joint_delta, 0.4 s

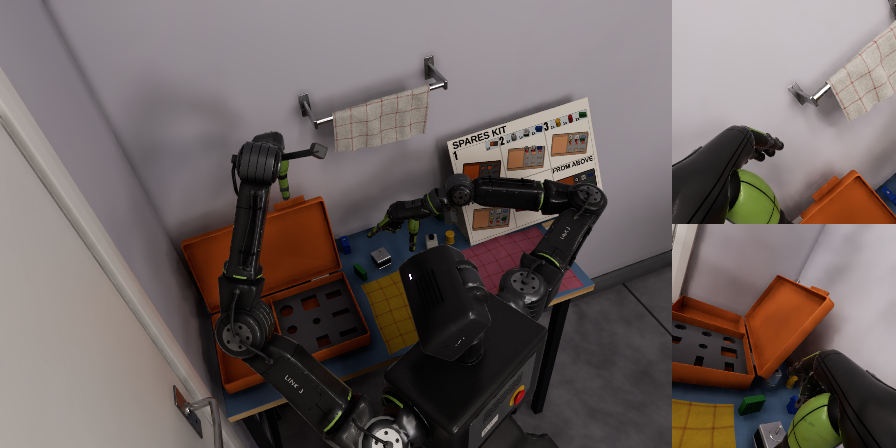R joints 94 85 -81 127 108 -38 2, 413 -205 119, 18 43 -89, 72 55 41, 72, tips 15 -12 123, 15 106 124, 6 44 74, -10 40 66, -22 39 60. L joints 125 14 -51 63 80 -93 22, 481 14 470, 28 -19 -94, -77 54 -34, 96, tips 15 12 123, 21 -106 124, 4 -106 125, -13 -107 122, -28 -104 102. Torso joints 230. Base. Camera -311 444 1152, 60 -40 -69, -67 -73 -15

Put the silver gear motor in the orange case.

R485375501376533447473475t500517502i500482502m500500501r500500500l500501501 L500500500500500499501500 B500500500
